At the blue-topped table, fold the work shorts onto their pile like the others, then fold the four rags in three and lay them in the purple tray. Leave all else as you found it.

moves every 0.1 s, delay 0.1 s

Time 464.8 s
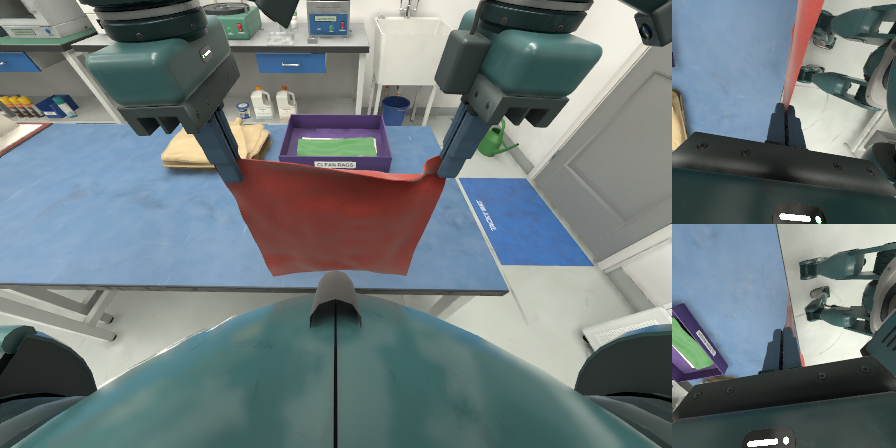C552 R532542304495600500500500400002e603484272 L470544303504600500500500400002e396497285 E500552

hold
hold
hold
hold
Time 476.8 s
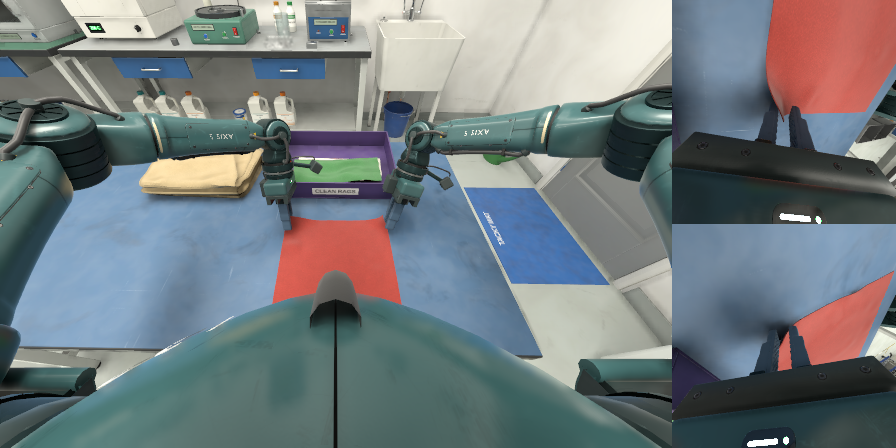C552 R533612339475589462501460408016e590533308 L469614339506592460500460408016e416538310 E500552

R500498509506500500500 L500499508505500500500
R500498511506500500500 L500498510506500500500
R499497510507500500513 L501497510507500500512
R495488505507498496500 L504488505507500500500
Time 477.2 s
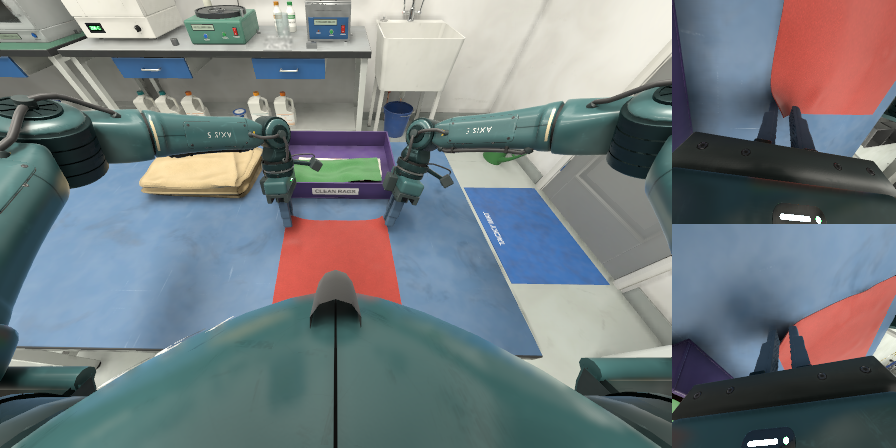C552 R533612342476591468500467406016e590531308 L469614342505594467500467406017e416537310 E500552

R490478499507497491519 L507478499507500499514
R486473496507497488500 L509473496507499499500
R488474493507498489506 L508475493507499499506
R493484482506499493500e496473495 L505485481506500499500
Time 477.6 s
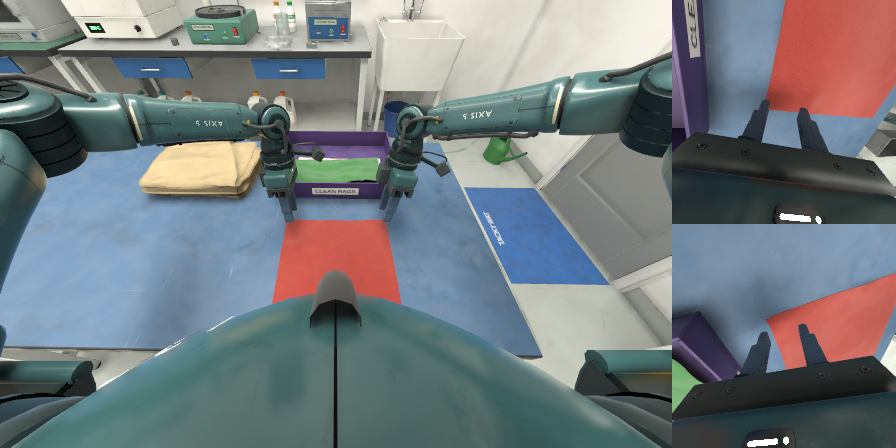C552 R530606343484596476501476403040e587523308 L471607343506597476500476403039e413532309 E500552

R497494469505499497503 L502494468505500499503
R500499461505500500500 L500499461505500500500e482488489
R500500460505500501503 L500500461505500500503
R500500461504500501500e517494489 L500500461505500500500
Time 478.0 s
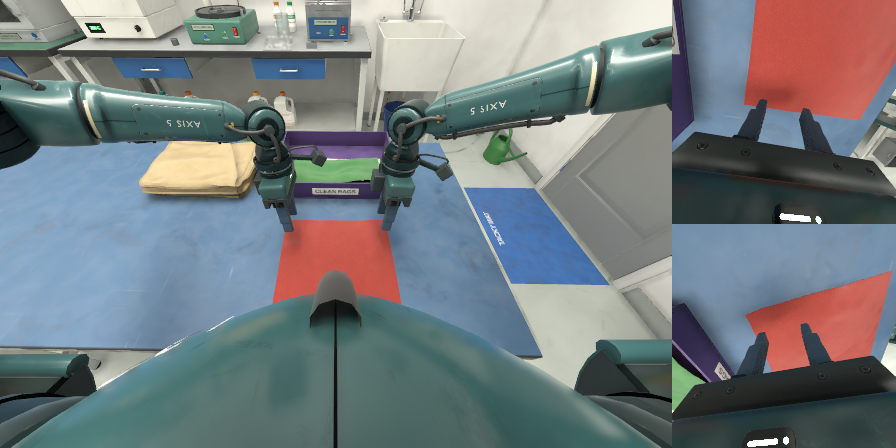C552 R528600332493599486500486401046e589513305 L473602331507599486501486401046e406526305 E500552

R499500461504500500504e515497491 L499501461505500500503
R500499461505500500500 L499500461505500500500
R500499461505500500503 L500500461505500500503
R500500461505500500500 L500500461505500500500
